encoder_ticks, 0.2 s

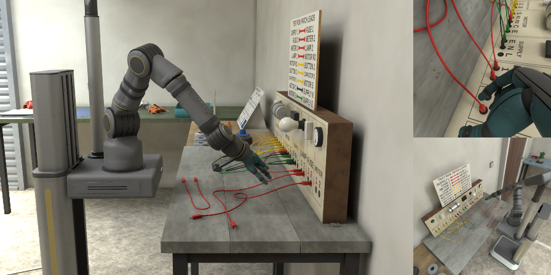R joints 56 32 28 113 -103 -33 -5, 528 -141 106, 64 -24 -73, 37 93 1, 28, tips 13 12 104, 13 67 106, 5 36 62. Torso joints 563. Base. Camera 327 -1383 499, 1 98 -21, 100 -1 0
2690,2418,2367,3331,878,1675,1986,28,13,12,104,13,67,106,5,36,62,563,0,0,2048

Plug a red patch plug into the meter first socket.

2665,2349,2380,3398,1024,1835,2107,28,13,12,105,13,67,106,5,36,63,563,0,0,2048
